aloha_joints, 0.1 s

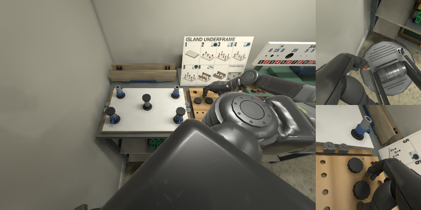R joints 92 137 -116 108 111 -37 -50, 120 -584 883, 0 0 -100, 100 5 0, 58, tips 15 10 124, 24 84 126, 6 83 125, -10 40 66, -22 39 60. L joints -34 10 -4 139 22 -102 28, 100 145 789, -61 -35 -71, -75 -2 66, 96, tips 15 12 123, 21 -106 124, 4 -106 125, -13 -107 122, -28 -104 102. Torso joints 339. Base. Head -46 54. Camera 43 -55 1421, 40 -42 -81, -72 -69 1
[-0.599, 0.176, -0.069, 2.424, 0.388, -1.772, 0.490, 1.00, 0.015, 0.012, 0.123, 0.021, -0.106, 0.124, 0.004, -0.106, 0.125, -0.013, -0.107, 0.122, -0.028, -0.104, 0.102, 1.607, 2.396, -2.033, 1.878, 1.937, -0.651, -0.870, 0.61, 0.015, 0.010, 0.124, 0.024, 0.084, 0.126, 0.006, 0.083, 0.125, -0.010, 0.040, 0.066, -0.022, 0.039, 0.060, 0.339, 0.000, 0.000, 0.000, -0.803, 0.942]

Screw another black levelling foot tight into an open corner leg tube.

[-0.599, 0.176, -0.069, 2.424, 0.388, -1.772, 0.490, 1.00, 0.015, 0.012, 0.123, 0.021, -0.106, 0.124, 0.004, -0.106, 0.125, -0.013, -0.107, 0.122, -0.028, -0.104, 0.102, 1.626, 2.385, -2.067, 1.862, 1.932, -0.634, -0.882, 0.51, 0.015, 0.015, 0.124, 0.024, 0.079, 0.126, 0.006, 0.079, 0.125, -0.010, 0.040, 0.065, -0.021, 0.039, 0.060, 0.339, 0.000, 0.000, 0.000, -0.801, 0.939]
